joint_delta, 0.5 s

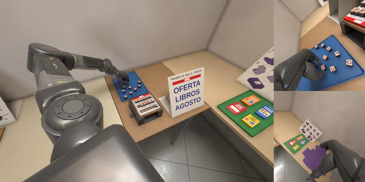R joints 133 21 -82 42 -94 101 -159, 539 -216 647, 0 0 -100, 100 0 0, 96, tips 15 -12 123, 21 106 124, 4 106 125, -13 107 122, -28 104 102. L joints 77 95 -112 82 131 -26 -51, 338 608 46, 0 0 -100, -99 15 0, 14, tips 15 -26 124, 15 -67 125, 6 -43 74, -10 -41 66, -22 -40 59. Torso joints 382. Base. Head 52 47. Camera 41 67 624, 42 54 -73, 79 -61 0

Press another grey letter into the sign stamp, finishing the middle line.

L498499497501502508498500t500500500i500501500m500500500r500500500l500500500 B500500500
